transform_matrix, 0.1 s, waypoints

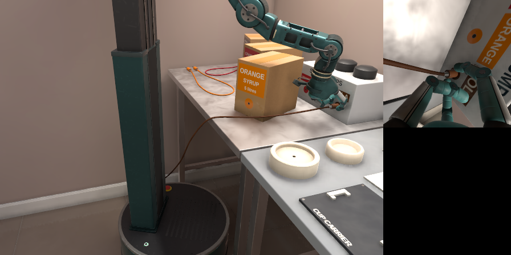R 587 -24 872, 49 41 -77, 74 26 62, 35, tips 0 30 106, 21 12 153, -21 12 152. Base. Camera 262 -1083 1290, -15 88 -45, 99 16 0
matrix: -0.451 0.743 0.494 0.587 0.875 0.260 0.408 -0.024 0.175 0.616 -0.768 0.872; gripper: 0.035; thumb: 0.000 0.030 0.106; index: 0.021 0.012 0.153; middle: -0.021 0.012 0.152
base: 0.000 0.000 0.000

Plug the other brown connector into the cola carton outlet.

matrix: -0.451 0.743 0.494 0.584 0.875 0.260 0.408 -0.031 0.175 0.616 -0.768 0.888; middle: -0.021 0.011 0.152
